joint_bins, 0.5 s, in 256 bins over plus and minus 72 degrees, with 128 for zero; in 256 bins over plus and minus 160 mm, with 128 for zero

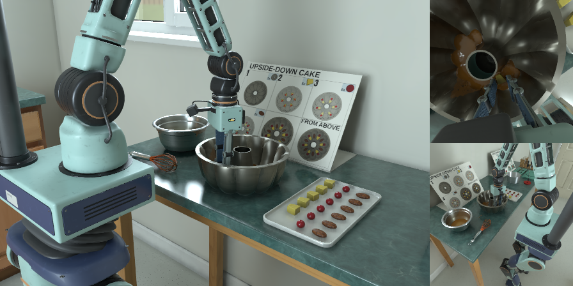R joints 9 19 -3 134 2 27 13, 360 -73 47, 0 0 -100, -46 -89 0, 28. Torso joints 380. Base. Camera -386 -697 473, 71 62 -34, 66 -75 0

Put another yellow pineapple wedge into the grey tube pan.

130 108 119 118 127 157 144 60 128 128 128 128
